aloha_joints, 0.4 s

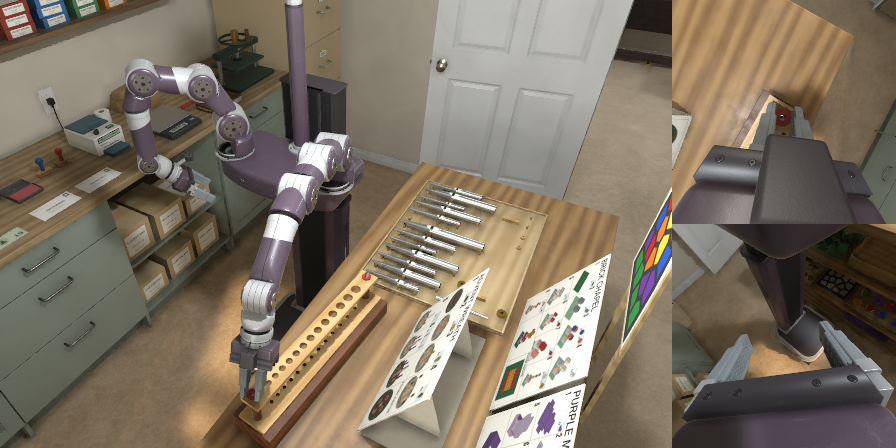R joints 40 27 37 114 0 50 0, 148 -261 151, -56 48 -68, 65 76 0, 94. L joints 14 70 4 41 0 38 0, 712 356 174, 43 11 -89, 25 -97 0, 24. Torso joints 828. Base. Camera 1147 818 1147, -67 -38 -63, -49 87 0
[0.251, 1.213, 0.072, 0.724, -0.005, 0.666, 0.004, 0.26, 0.703, 0.463, 0.653, 1.982, 0.002, 0.867, 0.001, 1.00, 0.828, 0.000, 0.000, 0.000]

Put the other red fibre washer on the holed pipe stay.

[0.249, 1.229, 0.072, 0.715, -0.007, 0.658, 0.007, 0.16, 0.700, 0.465, 0.651, 1.979, 0.005, 0.870, 0.002, 1.00, 0.828, 0.000, 0.000, 0.000]
